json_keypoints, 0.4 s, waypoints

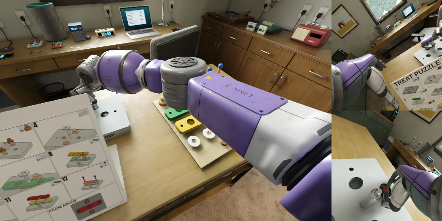R 698 51 34, 0 0 -100, 85 53 0, 8, tips 17 31 107, 18 62 108, 6 45 63, -10 43 56. L 453 398 347, 0 0 -100, -100 0 0, 96, tips 15 12 123, 21 -106 124, 4 -106 125, -13 -107 122. Base. Head -27 45. Camera 178 -37 442, 62 -32 -71, -46 -89 0
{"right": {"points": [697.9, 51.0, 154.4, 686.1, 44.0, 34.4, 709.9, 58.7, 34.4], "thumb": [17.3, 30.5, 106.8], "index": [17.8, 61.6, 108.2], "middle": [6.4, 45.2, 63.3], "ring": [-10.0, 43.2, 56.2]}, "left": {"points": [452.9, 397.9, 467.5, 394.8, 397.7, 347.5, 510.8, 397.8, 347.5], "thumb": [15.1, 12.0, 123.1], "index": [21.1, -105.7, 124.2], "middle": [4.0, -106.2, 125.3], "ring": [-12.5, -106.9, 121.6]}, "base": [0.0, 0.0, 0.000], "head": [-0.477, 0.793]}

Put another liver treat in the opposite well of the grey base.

{"right": {"points": [697.9, 52.6, 153.4, 689.4, 46.4, 33.4, 706.5, 56.8, 33.3], "thumb": [17.2, 32.5, 104.8], "index": [19.4, 55.6, 105.2], "middle": [6.4, 45.3, 63.2], "ring": [-10.0, 43.4, 56.1]}, "left": {"points": [452.8, 397.9, 467.5, 394.7, 397.7, 347.5, 510.7, 397.8, 347.5]}, "base": [-0.7, -0.2, 0.000], "head": [-0.486, 0.791]}
